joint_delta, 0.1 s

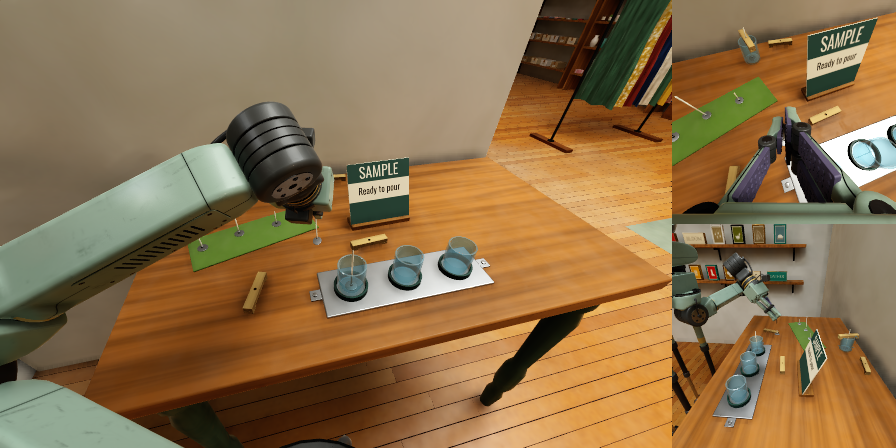R joints -69 98 51 136 92 86 -55, 649 -44 1001, 67 -19 -72, -27 -96 0, 2. Torso joints 547. Base. Camera 240 -14 1288, 77 -13 -63, -17 -99 0

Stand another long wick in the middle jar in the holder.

R553518483512475491482498 T501 B500500500
